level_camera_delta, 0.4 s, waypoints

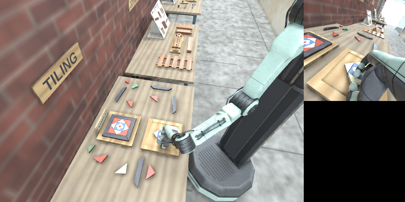R 57 872 496, -34 94 3, 10 0 100, 10, tips 22 35 129, 24 74 131, 8 54 76, -13 52 68. Base. Camera 894, 0 74 68, 100 0 0

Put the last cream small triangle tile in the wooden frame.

R500500500500500500503t500497500i499504500m500500502r500499502 B500500500
